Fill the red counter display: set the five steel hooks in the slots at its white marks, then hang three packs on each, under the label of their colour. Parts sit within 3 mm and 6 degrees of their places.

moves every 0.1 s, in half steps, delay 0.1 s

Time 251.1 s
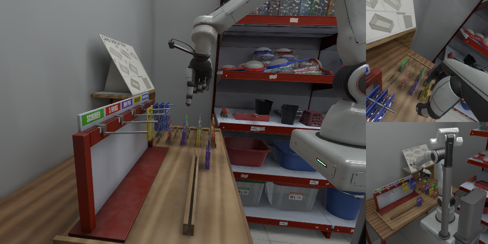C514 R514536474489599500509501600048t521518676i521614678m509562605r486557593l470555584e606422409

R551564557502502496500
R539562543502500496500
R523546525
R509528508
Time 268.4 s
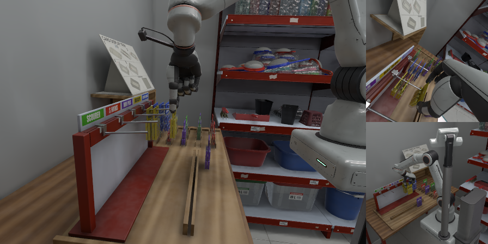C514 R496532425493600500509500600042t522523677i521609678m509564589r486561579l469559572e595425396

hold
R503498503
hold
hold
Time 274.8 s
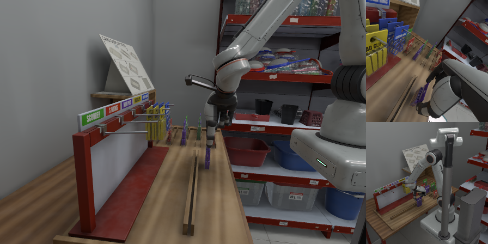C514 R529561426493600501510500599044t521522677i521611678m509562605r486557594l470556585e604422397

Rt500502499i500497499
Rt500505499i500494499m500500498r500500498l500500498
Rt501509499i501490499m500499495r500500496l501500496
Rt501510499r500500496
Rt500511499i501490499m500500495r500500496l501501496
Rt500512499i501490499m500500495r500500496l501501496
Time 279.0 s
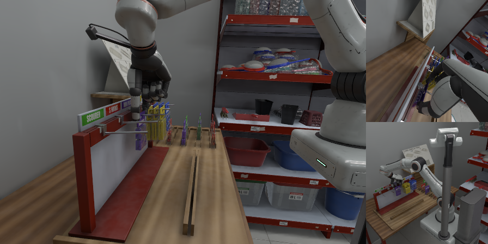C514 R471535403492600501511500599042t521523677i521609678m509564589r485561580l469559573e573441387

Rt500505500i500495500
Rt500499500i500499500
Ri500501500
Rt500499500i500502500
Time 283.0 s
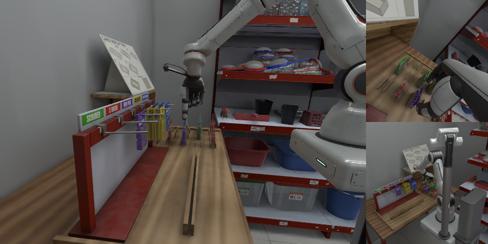C514 R507552488493600500510500600048t521519677i521614678m509562605r486557594l470555585e590431419

R503530500
R503532500
R503528500
R501520499
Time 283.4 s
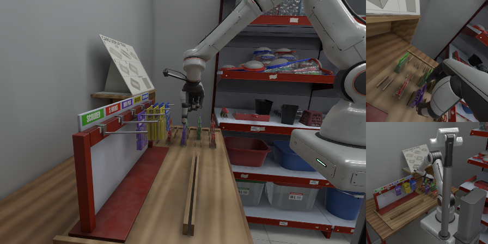C514 R506560488493600500509500600048t521519677i521614678m509562605r486557594l470555585e586433420

R501508499
hold
hold
hold
hold
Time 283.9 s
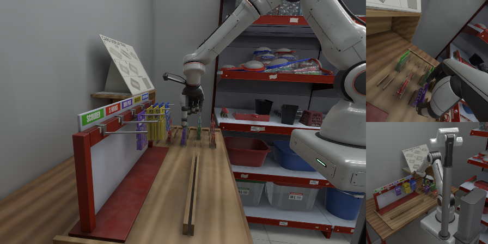C514 R506561488493600500510500600048t521519677i521614678m509562605r486557594l470555585e586434420

Rt500505500i500495500
hold
Rt500505500i500495500
Rt500500499i500498500
Rt501504499i501495499m500500499r500500499l500500499
Rt501508499i501491499m500500496r500500496l500500496
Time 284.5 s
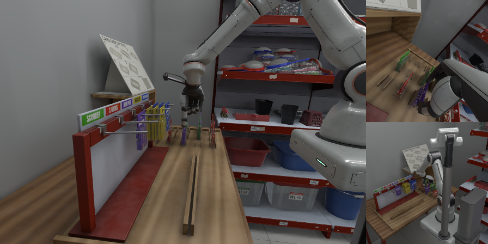C514 R506561488493600500510500600043t521522676i521610678m509562605r486557593l470555584e586434420

Rt500511499i501490499m500499495l501501496
Rm500500495r500500496l501501496
Rt500511499i501490499m500500495r500500496l501501496
Rt501511499i501489499m500500496r500500496
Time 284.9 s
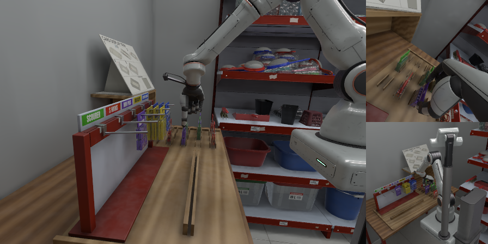C514 R506561488493600500510500600041t521523676i521609678m509562598r486557588l470556579e586434420

R503494500m500500496r500501496l501501497
R503486500m500500496r500501496l500501497
R503470497
R502454493m500500496r500501496l500501497
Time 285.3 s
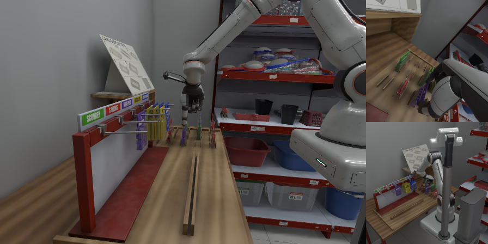C514 R506558488493600500510500600041t521523676i521609678m509562594r486557584l470558575e587433420

R503446479
R502448458m500501497r500501497l500501498
R500450431m500502498r499502498l500501498
R498454408
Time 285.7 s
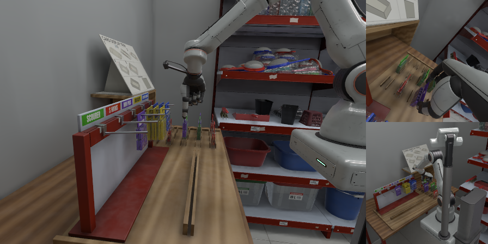C514 R506545477492600501510500600042t521523676i521609678m509563590r486559580l469559572e594428414

R499464394
R498468387m500501499r500502499
R495474386
R492478386499500499500
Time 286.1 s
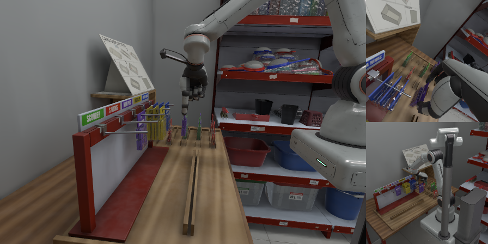C514 R505539452492600502510499600043t521523676i521609678m509564589r486561579l469559572e599424405

R494480385
R492480383
R489484386
R486486386
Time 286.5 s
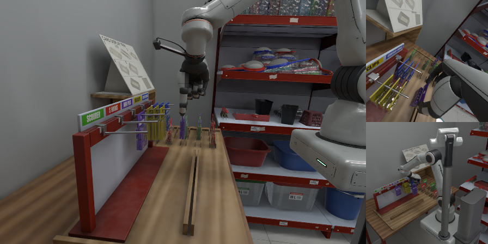C514 R503535430492600502510499599043t521523676i521609678m509564589r486561579l469559572e600423397

R483486389
R482486393
R477488408
R470492433
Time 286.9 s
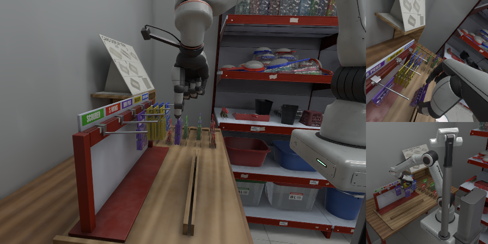C514 R499532407493600502510499599043t521523676i521609678m509564589r486561579l469559572e596425391

R471496462
R477498483
R486500496
hold
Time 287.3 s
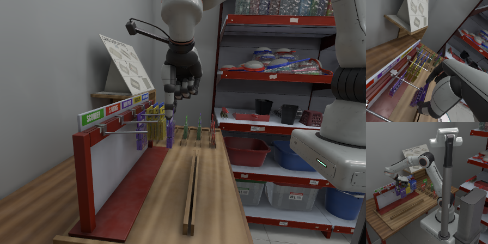C514 R494532401493600501510500600043t521523676i521609678m509564589r486561579l469559572e592428389

hold
hold
R497498503
R489498502500502500500
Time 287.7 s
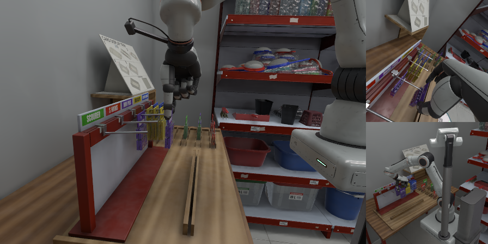C514 R493532401493600500510500599043t521523676i521609678m509564589r486561579l469559572e591428389

R481498503
R477500504500502500500
R469502504
R463504504
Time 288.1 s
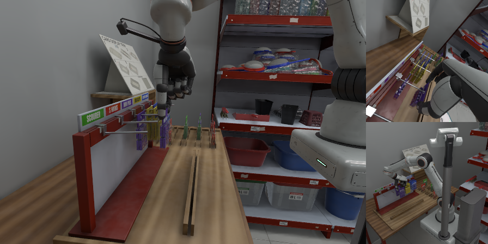C514 R487533402494600501511500599043t521523676i521609678m509564589r486561579l469559572e586431388

R459502505t502511499
R459502505500500503500
R469504504
R479506503
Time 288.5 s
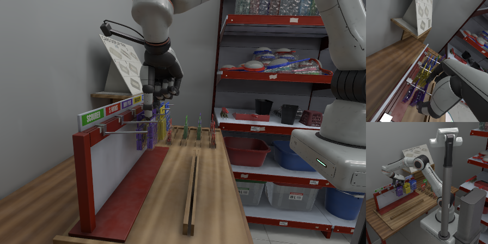C514 R478534402493600501512500599043t522523677i521609678m509564589r486561579l469559572e579436387

R490506504
R499504501
hold
hold
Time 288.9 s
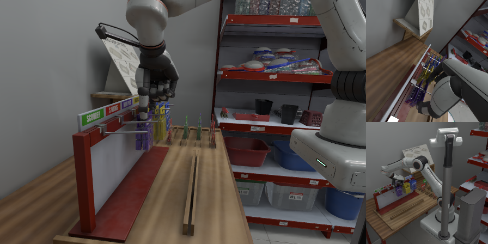C514 R477535403493600501512500599043t522523677i521609678m509564589r486561579l469559572e578437387

hold
hold
Rt500509499i500492499
Rt500503500i500497500
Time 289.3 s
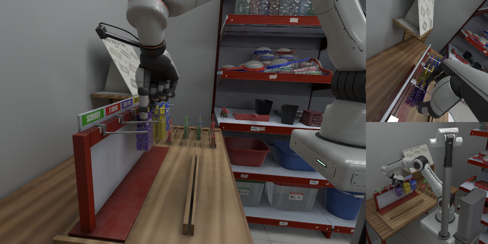C514 R477535403493600501511500599043t522523676i521609678m509564589r486561579l469559572e578437387

Rt500499500i500501500
hold
Rt500498500i500502500
Rt500498500i500502500
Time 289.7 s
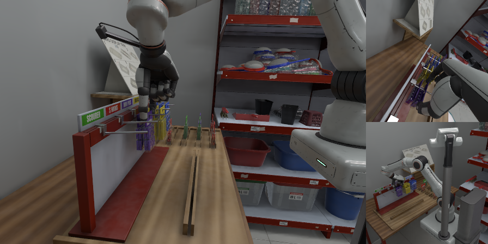C514 R477535402493600501511500599045t522521677i521611678m509564589r486561579l469559572e578437387

Rt500496500i500504500
Rt500497500i500503500m500499503r500499502l500499502
Rt500499500i500501500m500499508
Rm500499508r500497509l500499506
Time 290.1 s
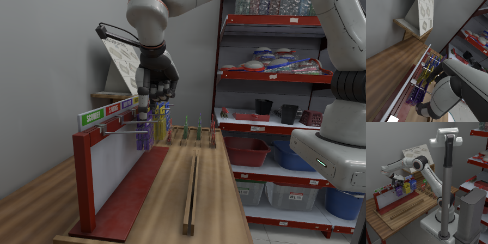C514 R477535402493600501511500599050t522518677i521615678m509563592r486560581l469558573e578437387

R501498501m500500509r500498506l502496506
R501492501m500499508l501498508
R503484503t499500500m500499507r500498505
R505470506l500501504
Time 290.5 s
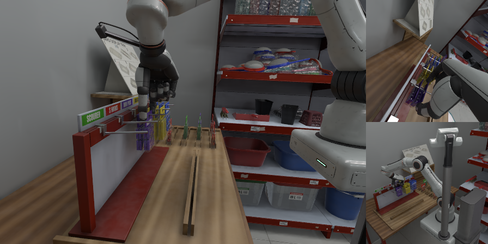C514 R477534403493600501511500599048t522518677i521614678m509562603r486557588l469556581e578437387

R509458513m500500502
R521456532r500500502l501500502
R534462556r500501502
R545474578
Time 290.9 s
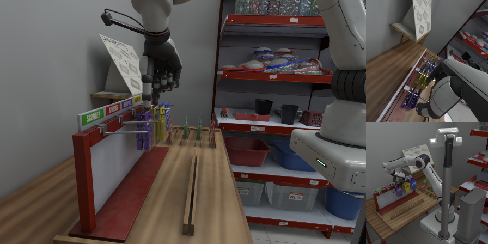C514 R482524412492600501511500599048t521518677i521614678m509562605r486556593l470556584e584432391

R552482593r500501502
R552492603
R554498608
R551504608501500499500
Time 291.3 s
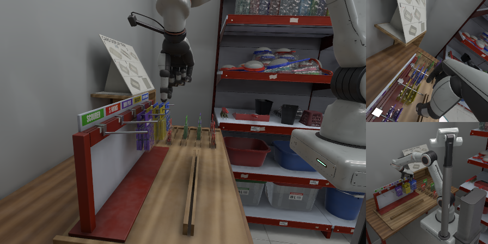C514 R492523431492600500511501599048t521518677i521614678m509562605r486557594l470556584e595425398

R549506609
R547510606501500499500
R545512607
R544514606
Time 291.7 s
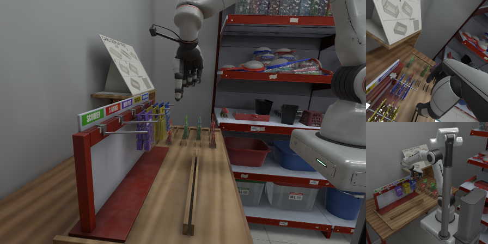C514 R502526455493600499510501599048t521518677i521614678m509562605r486557594l470556584e601423404

R544518609
R542518610
R541520608
R541522608
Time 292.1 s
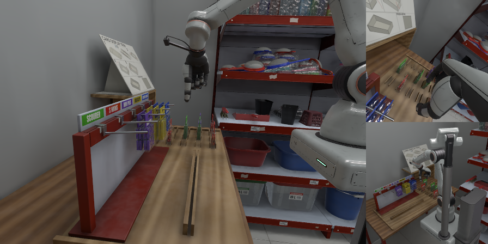C514 R511530479493600499510501599048t521518677i521614678m509562605r486557594l470556584e603423411

R539524607503500500500
R538526605
R537528607
R537530607504500502500
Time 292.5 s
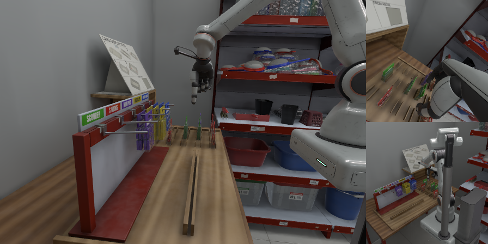C514 R519536503494600499510502599048t521518677i521614678m509562605r486557594l470556584e601425419

R535532605
R534534604
R533536602
R528538585
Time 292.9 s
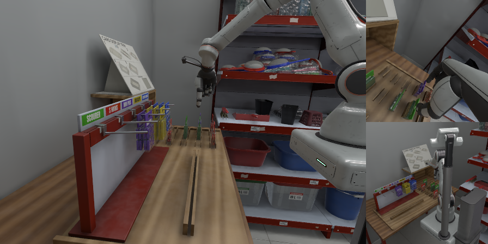C514 R526544526493600499510501600048t521518677i521614678m509562605r486557594l470556584e598431431

R523540568503500500500
R513534542
R505522520
R501510504
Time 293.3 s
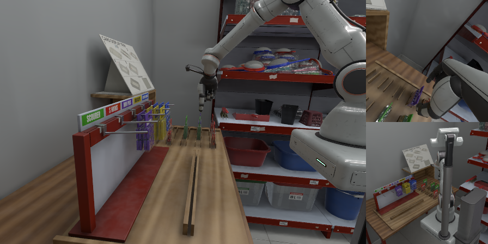C514 R530551536493600499509501600048t521518677i521614678m509562605r486557594l470556584e596435438

hold
hold
hold
hold
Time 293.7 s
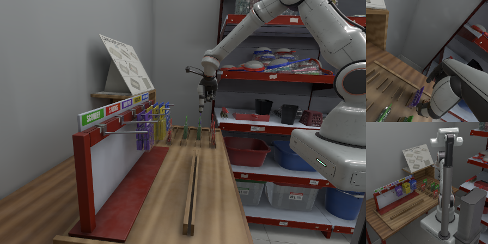C514 R530552537493600501510500600048t521518677i521614678m509562605r486557594l470556584e596435438

hold
R500498497
hold
R502498496
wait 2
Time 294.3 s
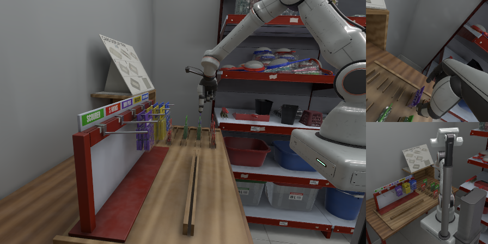C514 R529552536493600501510500600048t521518677i521614678m509562605r486557594l470556584e596435438

R501506499
R502518496500498500500
R503530495500496500500
R503534497
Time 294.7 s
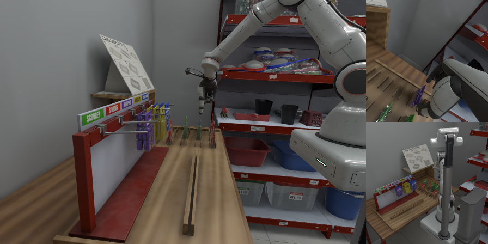C514 R530557536494600500508500600048t521518677i521614678m509562605r486557594l470556584e595436439

R501528499
R501518499
R503508497
R503500497
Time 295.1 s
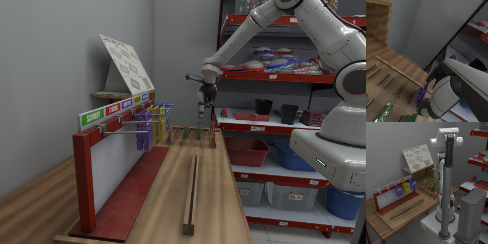C514 R530561536493600500508500600048t521518677i521614678m509562605r486557594l470556584e594438441

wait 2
Rt500503500i500497500
Rt500505500i500495500
Rt500505500i500495500
Rt500505500i500495500
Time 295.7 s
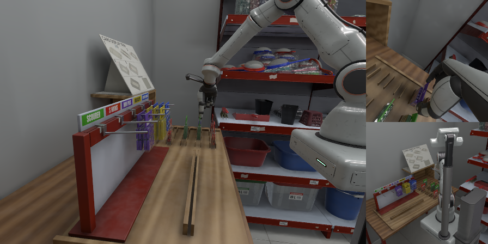C514 R530561536493600500508500600044t521521677i521611678m509562605r486557594l470556584e594438441

Rt500502500i500497500r500500499
Rt501506499i501494499m500500497r500500497l500500498
Rt501509499i501490499m500499495r500500496l501500496
Rt500510499r500500496
Rt500511499i501489499m500500495r500500496l501501496
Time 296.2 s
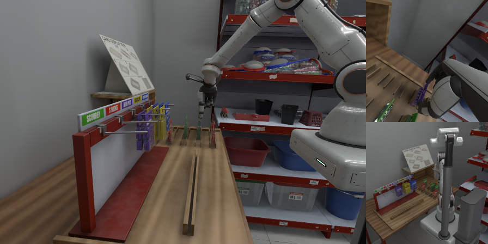C514 R530561536493600500508500600042t521522676i521609678m509561601r486557590l470556581e594438440

Rm500500495r499500496l501501496
R501496499r499500496
R501488499m500500496r500501496l500501497
R501476499t501511499m500500496r500501496l500500497
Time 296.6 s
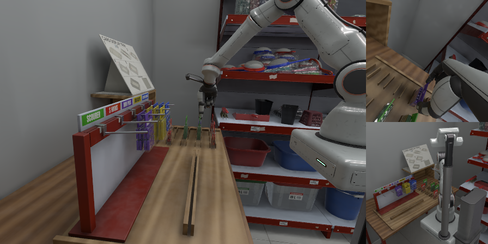C514 R530560536493600501508500600041t521522677i521609678m509562596r486557585l470557577e594438440

R502456496
R506436492m500501496r499501497l500501497
R518416481
R529406469r500502498l500501498
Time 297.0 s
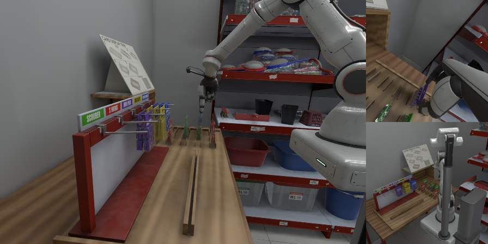C514 R532544533493600501508500600042t521523677i521609678m509563590r486558581l469559573e599432435

R537408448m500501498r500502498l500501499
R539418430
R537434413
R532448401r499502499
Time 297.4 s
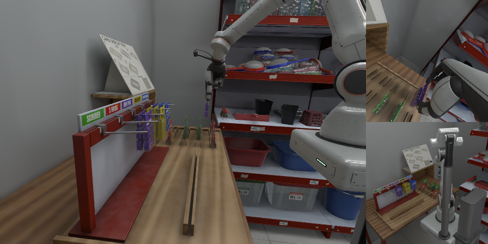C514 R539530520492600502508499600042t521523677i521609678m509564589r486560580l469559573e612422420

R521462392
R512472387
R502480385496502498500
R494486382
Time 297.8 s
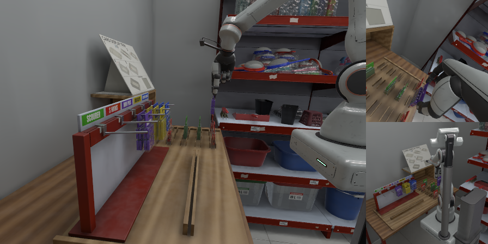C514 R542522493492600502509499600042t521523677i521609678m509564589r485561579l469559572e624418405

R485494384
R478500385
R471502387
R467504385
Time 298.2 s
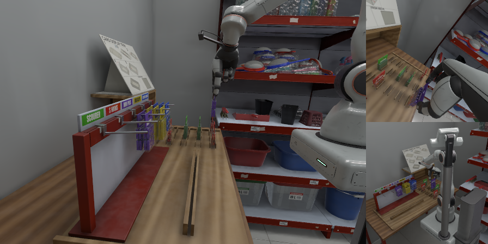C514 R537522470492600502509499600042t521523677i521609678m509564589r485561579l469559572e630417399

R462508389
R458512390497500500500
R452514393
R450514397
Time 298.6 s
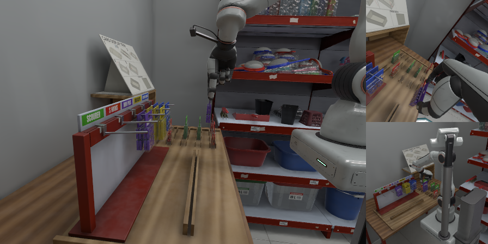C514 R528524447492600503510498599042t521523677i521609678m509564589r485561579l469559572e627417399

R448514397
R446516398
R440518400
R437518403
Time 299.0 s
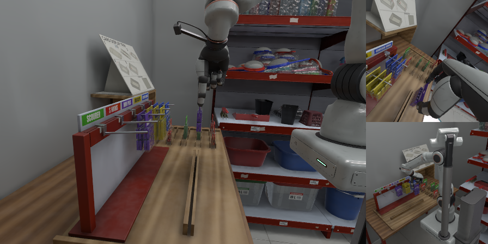C514 R516527424493600502510499600042t521523677i521609678m509564589r485561579l469559572e614419397

R434518406497500500500
R433518413
R433516428
R439514447
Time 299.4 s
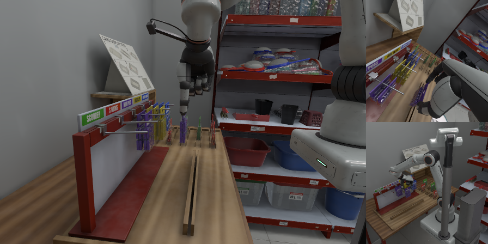C514 R501531405493600502510498599042t521523677i521609678m509564589r485561579l469559572e598425391

R455508471
R472504487
R490500498
R499498501
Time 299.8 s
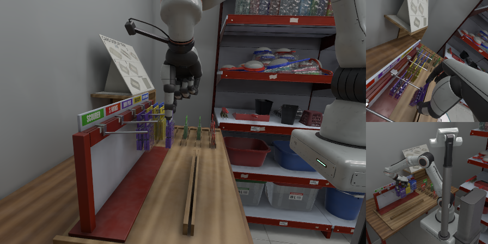C514 R494532401493600501510499599042t521523677i521609678m509564589r485561579l469559572e592428388

R501498501499500501500
hold
hold
hold
R504498504
